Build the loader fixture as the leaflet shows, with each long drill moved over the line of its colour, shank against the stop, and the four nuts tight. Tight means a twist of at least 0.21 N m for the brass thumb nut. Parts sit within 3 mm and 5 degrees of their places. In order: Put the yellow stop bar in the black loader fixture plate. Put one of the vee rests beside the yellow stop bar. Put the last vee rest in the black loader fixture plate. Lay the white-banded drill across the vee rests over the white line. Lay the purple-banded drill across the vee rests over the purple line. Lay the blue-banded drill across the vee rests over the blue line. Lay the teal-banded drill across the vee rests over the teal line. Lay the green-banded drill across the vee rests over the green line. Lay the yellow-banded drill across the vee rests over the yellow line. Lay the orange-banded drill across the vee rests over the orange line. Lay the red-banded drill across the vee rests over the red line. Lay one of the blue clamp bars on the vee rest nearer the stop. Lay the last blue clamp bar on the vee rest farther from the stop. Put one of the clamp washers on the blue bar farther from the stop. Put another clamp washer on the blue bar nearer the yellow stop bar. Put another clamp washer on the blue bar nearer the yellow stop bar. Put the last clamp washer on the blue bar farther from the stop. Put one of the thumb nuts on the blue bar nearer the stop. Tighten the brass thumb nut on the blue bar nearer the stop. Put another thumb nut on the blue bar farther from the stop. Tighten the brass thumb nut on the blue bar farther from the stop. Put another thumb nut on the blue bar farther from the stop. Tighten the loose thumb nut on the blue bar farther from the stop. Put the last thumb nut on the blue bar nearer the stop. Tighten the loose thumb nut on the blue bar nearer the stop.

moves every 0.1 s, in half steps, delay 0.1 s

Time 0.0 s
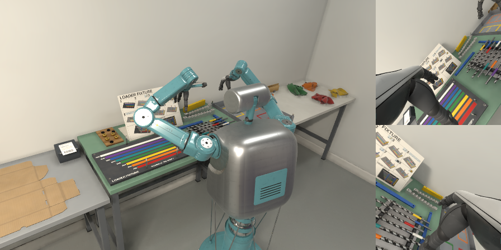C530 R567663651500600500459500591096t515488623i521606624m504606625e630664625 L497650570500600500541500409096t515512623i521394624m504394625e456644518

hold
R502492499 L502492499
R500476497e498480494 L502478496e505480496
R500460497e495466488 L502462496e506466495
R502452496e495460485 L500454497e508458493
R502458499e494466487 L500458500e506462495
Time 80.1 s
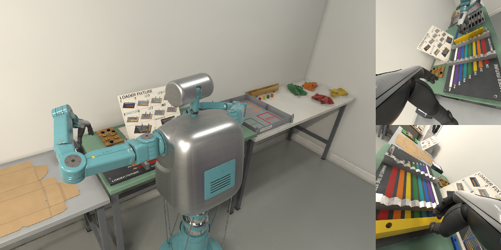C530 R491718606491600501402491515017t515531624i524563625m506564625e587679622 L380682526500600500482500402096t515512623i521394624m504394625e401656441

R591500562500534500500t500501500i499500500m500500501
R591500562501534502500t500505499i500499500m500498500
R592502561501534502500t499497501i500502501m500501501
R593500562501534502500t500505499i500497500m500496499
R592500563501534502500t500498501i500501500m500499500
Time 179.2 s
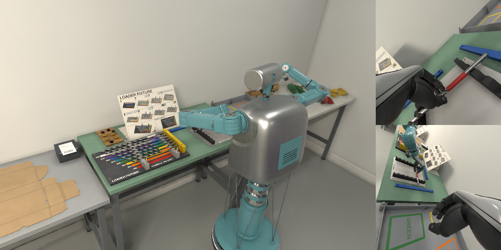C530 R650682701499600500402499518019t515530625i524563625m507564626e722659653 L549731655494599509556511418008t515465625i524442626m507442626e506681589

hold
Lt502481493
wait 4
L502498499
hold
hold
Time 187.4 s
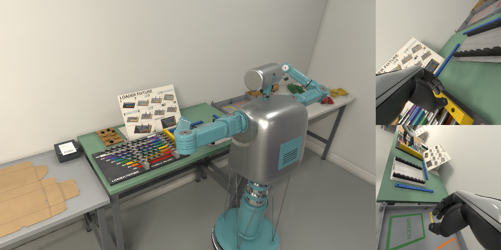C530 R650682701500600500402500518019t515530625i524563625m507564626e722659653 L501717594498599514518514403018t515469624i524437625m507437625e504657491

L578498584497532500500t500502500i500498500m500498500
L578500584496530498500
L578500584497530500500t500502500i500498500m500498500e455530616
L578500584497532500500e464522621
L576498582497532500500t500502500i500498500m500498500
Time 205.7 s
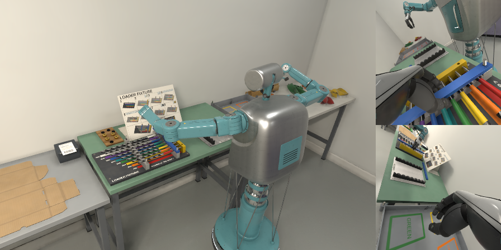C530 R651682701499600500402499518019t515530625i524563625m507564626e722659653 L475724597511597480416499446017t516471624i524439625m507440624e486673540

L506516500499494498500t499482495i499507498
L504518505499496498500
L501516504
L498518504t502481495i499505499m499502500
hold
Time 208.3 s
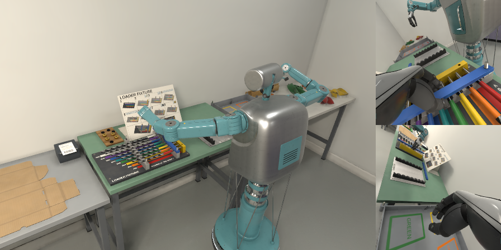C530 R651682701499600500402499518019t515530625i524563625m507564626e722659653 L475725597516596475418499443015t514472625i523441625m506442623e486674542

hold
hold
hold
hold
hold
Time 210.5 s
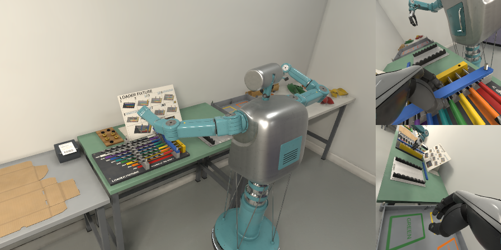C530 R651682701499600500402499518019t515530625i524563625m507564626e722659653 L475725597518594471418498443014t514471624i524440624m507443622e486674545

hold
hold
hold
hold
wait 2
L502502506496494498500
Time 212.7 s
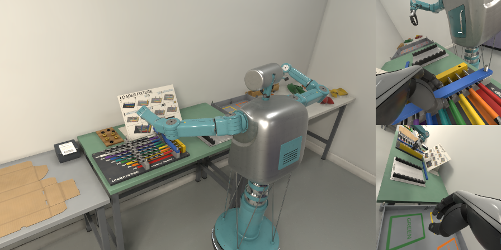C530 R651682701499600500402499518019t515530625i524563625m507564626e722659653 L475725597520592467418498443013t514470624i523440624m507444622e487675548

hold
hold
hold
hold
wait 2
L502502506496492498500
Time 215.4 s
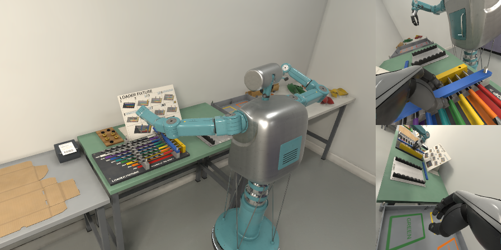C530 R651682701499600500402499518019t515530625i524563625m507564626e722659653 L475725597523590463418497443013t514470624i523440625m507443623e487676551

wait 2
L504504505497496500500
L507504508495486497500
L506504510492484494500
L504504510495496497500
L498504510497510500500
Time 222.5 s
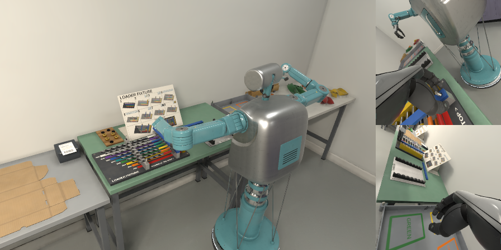C530 R651682701499600500402499518019t515530625i524563625m507564626e722659653 L494723568500600499417500444034t515477624i524429626m506429625e500656497

Lt500501500i500502499
Lt500496500i500506499m500505500
Li500505500
hold
Lt500497500i500503500m500505500
Lt500497500i500505500
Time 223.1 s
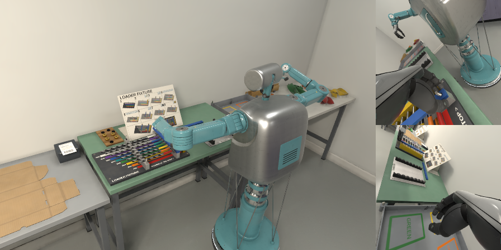C530 R651682701499600500402499518019t515530625i524563625m507564626e722659653 L494723568500600500417500444025t515474624i524434625m506433625e500656496

Lt500497500i500505500m500505500
Lt500497500i500499500m501500500
Lt500496500i500499500m500499500
Lt500492498i499506498m500505498
Lt502477492i498516495m499514494
Lt504464483i497523491m499521490
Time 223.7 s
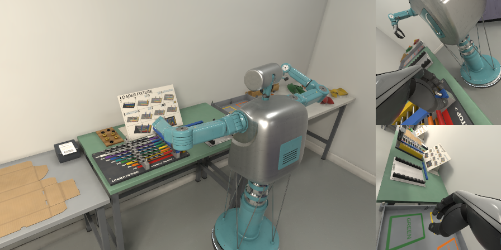C530 R650682701499600500402499518019t515530625i524563625m507564626e722659653 L494723568500600500417500444018t515469624i524436625m506436625e500656496

Lt505462481i496523491m499521490
Lt505461480
hold
hold
Li498522491m494520490
hold
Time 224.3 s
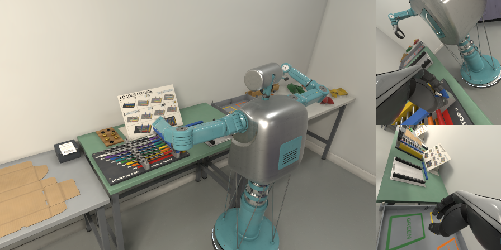C530 R651682701499600500402499518019t515530625i524563625m507564626e722659653 L494723568500600500417500444015t516469624i522438625m511438625e500656497

hold
L497498500
L497494500
L497490500
L497490500
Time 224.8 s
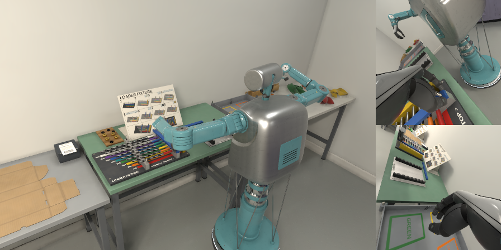C530 R651682701499600500402499518019t515530625i524563625m507564626e722659653 L494723568500600499417500444015t514469624i523438625m499438625e500656497

L497490500
L497490500
hold
hold
Lt505462480i497523490m506521489
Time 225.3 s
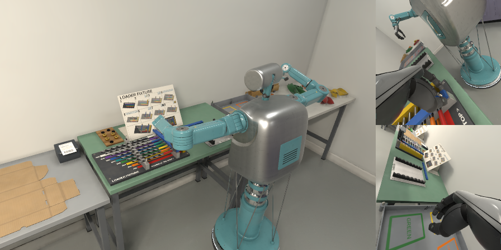C530 R651682701499600500402499518019t515530625i524563625m507564626e722659653 L494721568500600499417500444015t514468624i523438625m499438625e500655496

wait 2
L499500498
L500504500e502506496
L500506500503498503500
L500508500t504461480m506521489
L500510500503500503500
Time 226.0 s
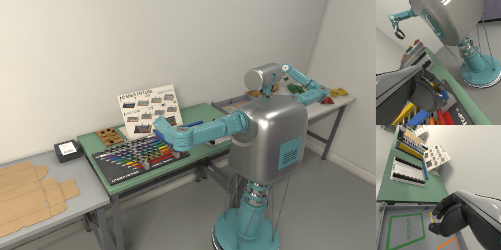C530 R650682701499600500402499518019t515530625i524563625m507564626e722659653 L494722568499600500417500444015t514469624i523439625m499439625e500656496

L502510499503500503500
L502506499t503461480m502520490
L502502499501500502500
hold
Lm498517492
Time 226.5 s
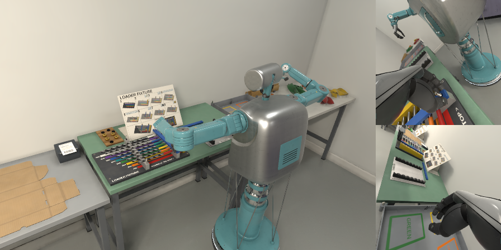C530 R651682701499600500402499518019t515530625i524563625m507564626e722659653 L494723568498600502418499443015t515469624i524439625m508439625e501656495

hold
Lt501471488i497516494m498512495
Lt500491498i499505499m500504499
Lt500501500i500499500m501500500
Lt500501500m501499500
L500502500t500501500i500498500m501498500
Lt500501500i500498500m500498500
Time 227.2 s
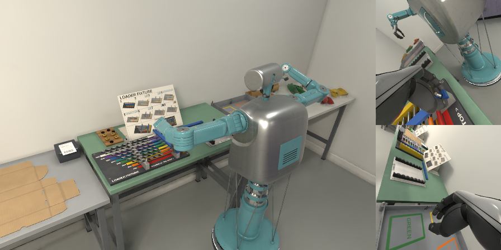C530 R651682701499600500402499518019t515530625i524563625m507564626e722659653 L494723568498600502417499444020t515472624i524437625m508437625e501655495

Lt500505500i500494500m500494500
Lt501506500i500493500m499494500
Lt501504500i500495500m499495500
Lm498498500
Lt500499500
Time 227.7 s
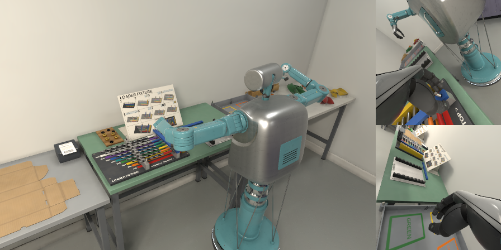C530 R651682701499600500402499518019t515530625i524563625m507564626e722659653 L494723568498600502417499444032t515477624i524430626m507430625e501656495

hold
L500494500
L500474500
L498456507500496500500
L486456536500484500500
L475470566500472500500
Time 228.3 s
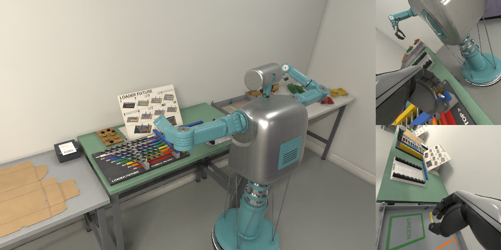C530 R650682701499600500402499518019t515530625i524563625m507564626e722659653 L494719569498600502418499443031t515476624i524430626m506430625e501655495

L468486588500464500500
L466496595502462499500
L465498597502460499500
L466500595500460500500
L465500597501460502500
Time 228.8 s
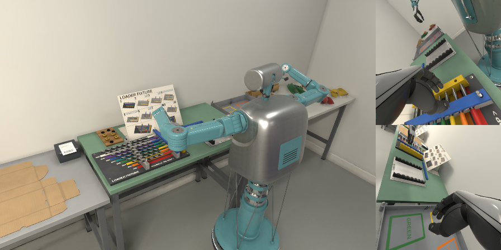C530 R651682701500600500402499518019t515530625i524563625m507564626e722659653 L486715590498600501439500421031t515476624i524430626m506430625e494662506

L466500598501460502500
L469500596501458502500
L475500593501458502500e482516571
L488500590501460502500
L504500587501460502500m500499500
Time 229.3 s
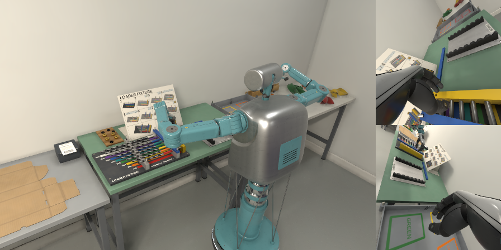C530 R650682701500600500402500518019t515530625i524563625m507564626e722659653 L478715615498600500471499404031t515476624i524430626m506430625e488670524

L525500581501460502500
L543500577500460500500t500501500i500499500
L564500571502460499500
L579502567502458499500
L585506564503458500500
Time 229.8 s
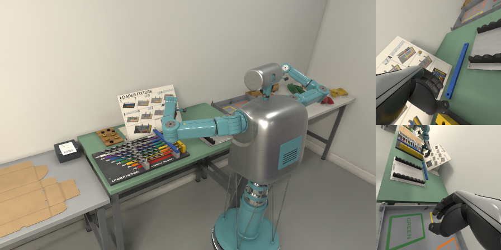C530 R650682701500600500402500518019t515530625i524563625m507564626e722659653 L486715636499600499506499400032t515477624i524429626m506429625e486673540

L583512566503460500500
L570528569502460499500e520522591
L553542570502460499500e527524593
L532550565500466500500
L519550555500472500500
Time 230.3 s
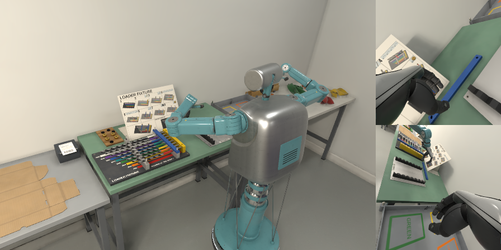C530 R651682701500600500402500518019t515530625i524563625m507564626e722659653 L505720653500600500542500409033t515477624i524429626m506429625e490679562

L508540540500480500500
L504528526502486499500
L500514513
L501504504501498502500
hold
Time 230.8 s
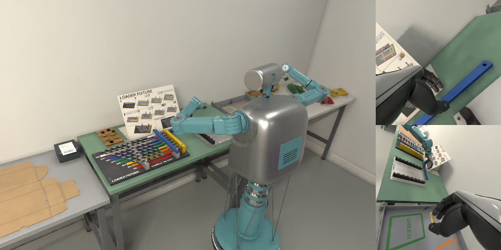C530 R651682701500600500402499518019t515530625i524563625m507564626e722659653 L508729663500600500556500417033t515477624i524429626m506429625e496684573

hold
L499502498
L497518500
L498536501499500498500
L501538502
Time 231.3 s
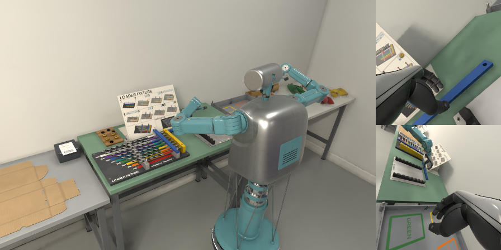C530 R651682701499600500402499518019t515530625i524563625m507564626e722659653 L508730663500600500556500417033t515477624i524429626m506429625e496684573

L500530500
L500518500
hold
hold
Lt500497500i500503500m500503500
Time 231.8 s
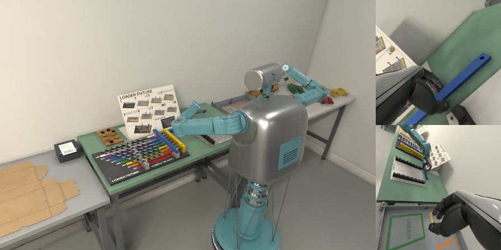C530 R651682701499600500402499518019t515530625i524563625m507564626e722659653 L508736663500600500556500417033t515477624i524429626m506430625e498687573

Lt500495500i500505500m500505500
Lt500495500i500506500m500505500
Lt500495500i500506500m500505500
Lt500496500i500506500m500505500
Lt500496500i500501500m500505500
Lt500499500i500502500m500501500
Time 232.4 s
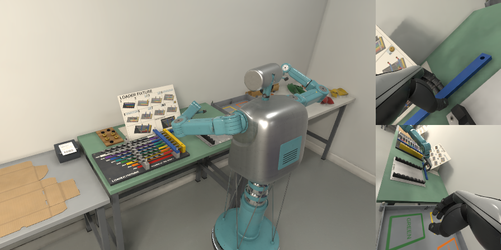C530 R651682701499600500402499518019t515530625i524563625m507564626e722659653 L508736663500600500556500417020t515471624i524436626m506436626e498687573

Lt500493498i499504498m500503498
Lt501487496i499508498m500506497
Lt501483494i499509497m500508496
hold
Lt501483495i499509497m499508497
Lt501484495
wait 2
L496476495500498500500
L491450489500496500500
L482422476502490499500e478462484
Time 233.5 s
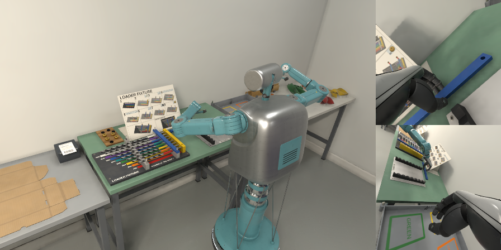C530 R650682701500600500402499518019t515530625i524563625m507564626e722659653 L507735663500600499557499418017t515470624i524438625m506438625e497687573

L473408463500482500500e475454477
L464400455500478500500e476452476
L461402452500476500500e479456473
L455412441500472500500e478460466
L448428431500468500500e479466457
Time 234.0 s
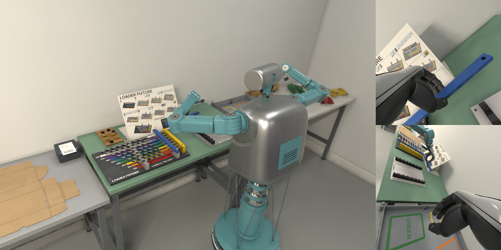C530 R650682701499600500402499518019t515530625i524563625m507564626e722659653 L500713653500600500569500427017t515470624i524438625m506438625e492676567

L440452422499464498500e481476448
L437474417497462500500e484484442
L435490416498460501500e487492440
L435498416500460500500e490494440
L434498417500460500500e492494438
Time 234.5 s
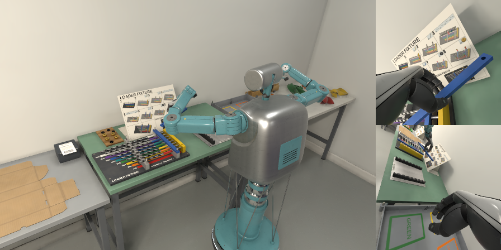C530 R651682701499600500402499518019t515530625i524563625m507564626e722659653 L485702633500600500588500453017t515470624i524438625m506438625e487671553

L435498416498460501500e495490439
L437500417498460501500
L437500417499460498500
L435500416499460498500
L435498416500460500500
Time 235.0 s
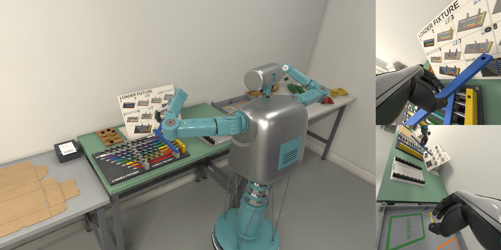C530 R651682701499600500402499518019t515530625i524563625m507564626e722659653 L468702612500600501599500487017t515470624i524438625m506438625e486669537

L435498416498460501500
L437498417498460501500t503483495
L437504417498460501500
L437510417500460500500
L437522417500462500500
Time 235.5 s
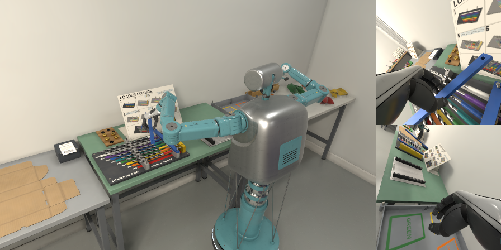C530 R650682701499600500402499518019t515530625i524563625m507564626e722659653 L451702590500600500597500523017t516470624i524438625m506438625e487667524

L439530420498464501500
L447536430498468501500
L457536444501472502500
L469528461501480502500
L479520473498488501500
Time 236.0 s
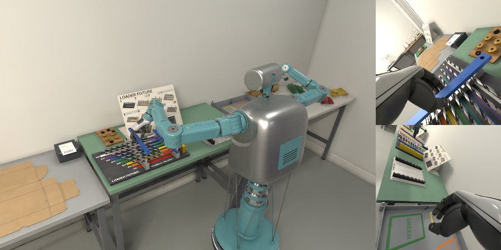C530 R650682701499600500402499518019t515530625i524563625m507564626e722659653 L436710571500600500585500552017t516470624i524438625m506438625e489667517

L490510485498494501500
hold
L500498500
hold
hold
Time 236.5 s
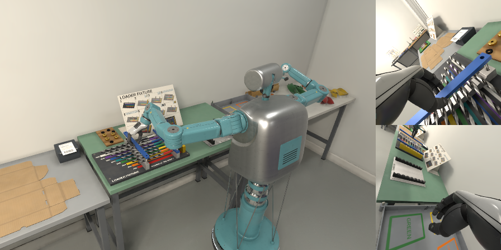C530 R650682701499600500402499518019t515530625i524563625m507564626e722659653 L434713567499600500582500557017t516470624i524438625m506438625e489667517

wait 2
L501502502
L500508503
L498512501497502500500
L498510501
L500508500500500500500
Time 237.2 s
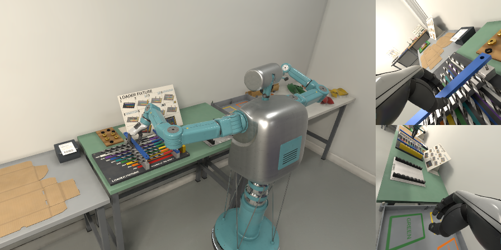C530 R650682701500600500402499518019t515530625i524563625m507564626e722659653 L433714567499600499583501556017t516470624i524438625m506438625e489668517

L500506500
L500506500
hold
Lt501483495i498509497
hold
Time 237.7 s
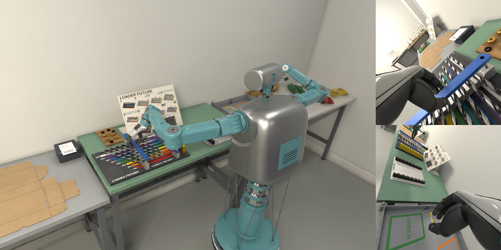C530 R650682701500600500402499518019t515530625i524563625m507564626e722659653 L433716568499600499583501556017t516470624i524438625m506438625e489668517

hold
L500502500
L502506499
L502510499498500501500e498492501
L500510500e500498500
L500508500e500500500
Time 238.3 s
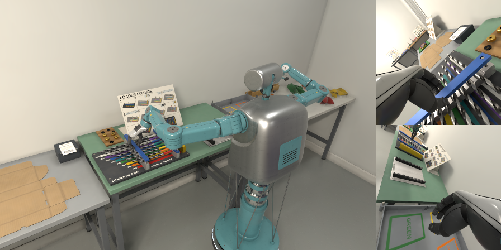C530 R650682701500600500402499518019t515530625i524563625m507564626e722659653 L433718567499600499583502556017t515470624i524438625m506438625e489668517

L503510500
L501506502
hold
L498504501
L499504498
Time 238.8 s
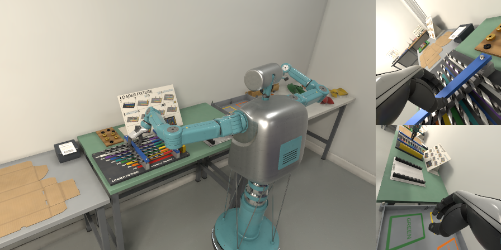C530 R650682701499600500402499518019t515530625i524563625m507564626e722659653 L433720568499600499583502556017t515470624i524438625m506438625e489668518

L500502497500502500500
L502502499
L502504499500500500500
L500506500
L500506500
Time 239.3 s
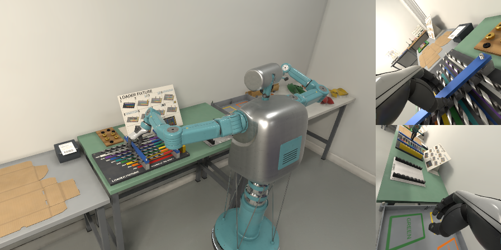C530 R650682701500600500402499518019t515530625i524563625m507564626e722659653 L433721567499600499583502556017t516470624i524438625m506438625e489668517

L500506500
L500506500
L500506500
L500506500
hold
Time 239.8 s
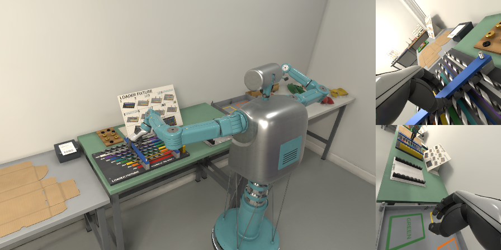C530 R650682701499600500402499518019t515530625i524563625m507564626e722659653 L433723567499600499583502556017t515470624i524438625m506438625e489669518

hold
L500502500t500490497i499506498m500505498
Lt500498500i500501500m500501500
Lt500501500i500499500m500499500
Lt500501500i500498500m500498500
Lt500502500i500498500m500498500
Lt500502500i500497500m500497500
Lt500505500i500495500m500495500
Lt500504500
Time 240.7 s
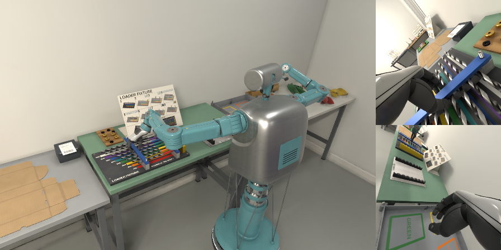C530 R650682701499600500402499518019t515530625i524563625m507564626e722659653 L433724567499600499583502556024t515473624i524434625m506434625e489669518

Lm500497500
hold
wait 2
L500494500
L500480500
L500468500
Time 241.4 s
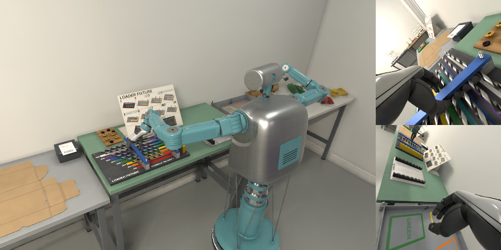C530 R650682701499600500402499518019t515530625i524563625m507564626e722659653 L433723567499600499583502556031t515476624i524431625m506431625e489669518

L501462502
L501464502
L500472500
L499480498
hold
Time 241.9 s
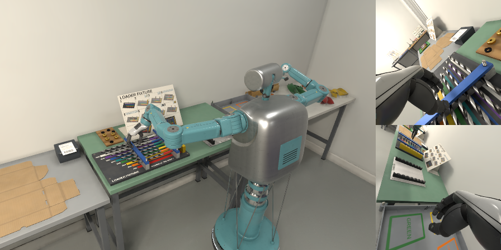C530 R651682701499600500402499518019t515530625i524563625m507564626e722659653 L433714567499600499583502556031t515476624i524431625m506431625e489667517

hold
L500500500
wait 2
Lt500503501i500496501m500502499
Lt500512502i498485502m499514489
Lt500524501i496473501m499525471
Lt500530498i493470497m500522459
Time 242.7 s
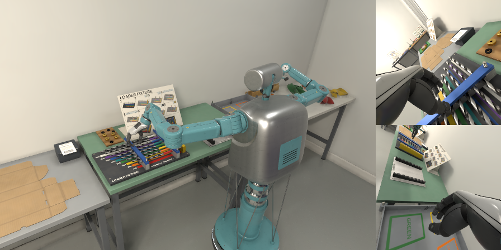C530 R651682701499600500402499518019t515530625i524563625m507564626e722659653 L433714567499600499583502556038t515483626i523421627m506439619e489667517

Lt500525497i494478496m501512462
Li495489497m501500479
Lm500500490
hold
Lm500501498
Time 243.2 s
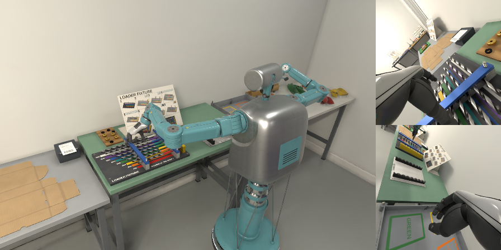C530 R651682701499600500402499518019t515530625i524563625m507564626e722659653 L433714567499600499583502556072t515512623i515394624m506456576e489667517

B501503500
B502508500
B503516500
B505523500
B506530500
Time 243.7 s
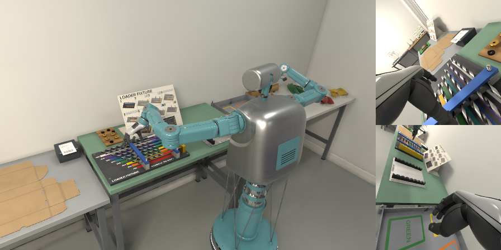C530 R646682699499600500402499518019t515530625i524563625m507564626e719659651 L429713566499600499583502556072t515512623i515394624m506456574e486667516

B507536500
B509542499
B510548499
B511553500
B512557500
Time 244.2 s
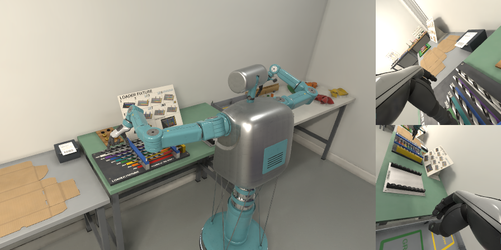C530 R625682690499600500402499518019t515530625i524563625m507564626e699659643 L408713557499600499583502556072t515512623i515394624m506456574e466667508

B513561499
B514565499
B514567500
B514569500
B515570499
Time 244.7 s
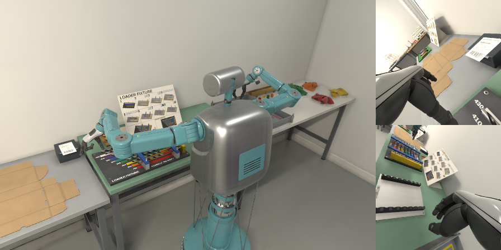C530 R593682677499600500402499518019t515530625i524563625m507564626e667659629 L375714544499600499583502556072t515512623i515394624m506456574e434667495

B515570499
B515569500
B514568500
B514567499
B513565499
